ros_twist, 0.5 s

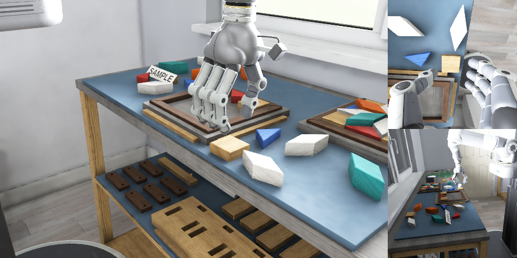R 358 -375 103, -5 0 -100, -100 -1 5, 68, tips 0 -46 176, 30 45 178, 0 44 178, -30 44 178. Base. Camera -117 -844 375, 57 71 -42, 78 -63 0

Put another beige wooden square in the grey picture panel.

twist: {linear: {x: -0.001, y: 0.002, z: -0.034}, angular: {x: 0.00, y: 0.00, z: 0.00}}
gripper: {position: 0.068}
thumb: {thumb_x: 0.000, thumb_y: 0.000, thumb_z: 0.000}
index: {index_x: 0.000, index_y: 0.000, index_z: 0.000}
middle: {middle_x: 0.000, middle_y: 0.000, middle_z: 0.000}
ring: {ring_x: 0.000, ring_y: 0.000, ring_z: 0.000}
cmd_vel: {linear: {x: 0.000, y: 0.000}, angular: {z: 0.000}}
